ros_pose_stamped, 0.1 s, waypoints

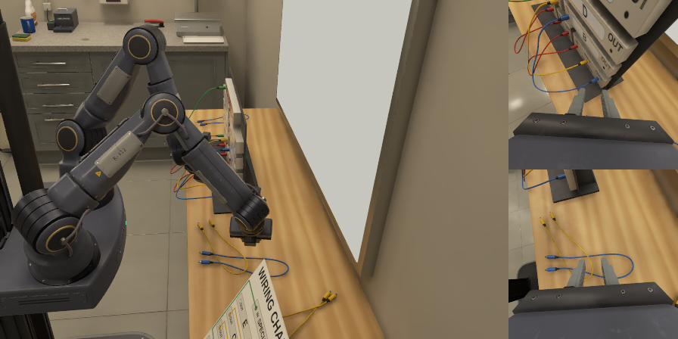R 534 -24 115, 10 56 -82, 98 -18 0, 30. L 452 239 158, 41 53 -74, 82 -57 5, 30. Base. Camera 368 -1028 950, 14 85 -51, 99 -14 4
right_pose: {position: {x: 0.5340, y: -0.0245, z: 0.1149}, orientation: {x: -0.734, y: -0.611, z: -0.228, w: 0.190}}
right_gripper: {position: 0.0297}
left_pose: {position: {x: 0.4522, y: 0.2390, z: 0.1578}, orientation: {x: -0.823, y: -0.440, z: -0.328, w: 0.147}}
left_gripper: {position: 0.0303}
base: {forward: 0.0000, left: 0.0000, turn_left: 0.000}

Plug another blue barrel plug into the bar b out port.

right_pose: {position: {x: 0.5243, y: -0.0266, z: 0.1099}, orientation: {x: -0.649, y: -0.700, z: -0.201, w: 0.218}}
left_pose: {position: {x: 0.4437, y: 0.2313, z: 0.1555}, orientation: {x: -0.760, y: -0.552, z: -0.285, w: 0.192}}
base: {forward: 0.0003, left: -0.0007, turn_left: 0.000}
